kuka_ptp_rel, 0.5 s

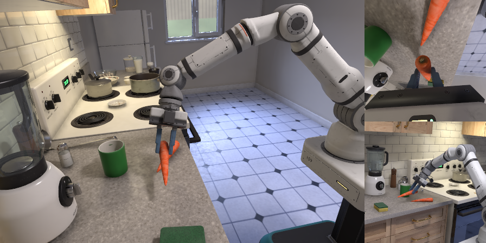R joints 9 39 80 39 57 63, 732 8 91, 25 49 -83, -97 11 -23, 28. Torso joints 472. Camera 774 594 452, -15 -89 -42, -98 19 -5

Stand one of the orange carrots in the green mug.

PTP_REL {A1 -1.62, A2 -3.26, A3 -7.26, A4 -9.24, A5 -4.92, A6 -21.22}
GRIP(0.0)
